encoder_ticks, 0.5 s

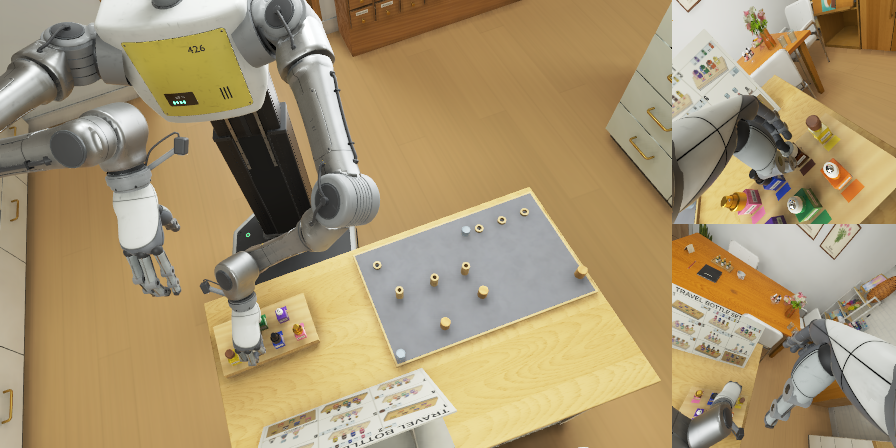R joints 99 42 -65 104 -109 94 -98, 562 10 548, 0 0 -100, 100 0 0, 104, tips 9 -10 133, 25 112 135, 7 113 135, -11 113 131. L joints 70 26 -116 97 20 -63 126, 589 17 88, -1 -2 -100, -100 -4 1, 28, tips 15 -29 134, 25 -73 136, 7 -73 135, -11 -43 71. Torso joints 878. Base. Camera 951 365 1253, -51 -9 -86, 5 99 -13
3179,2523,1306,3234,808,3116,929,104,9,-10,133,25,112,135,7,113,135,-11,113,131,2844,2347,732,3148,2279,1329,3484,28,15,-29,134,25,-73,136,7,-73,135,-11,-43,71,878,0,0,2048

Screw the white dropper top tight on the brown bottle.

3178,2522,1306,3234,807,3115,930,104,9,-10,133,25,112,135,7,113,135,-11,113,131,2796,2244,855,3064,2496,1042,3702,5,16,-35,134,25,-63,136,7,-64,136,-11,-43,70,878,0,0,2048
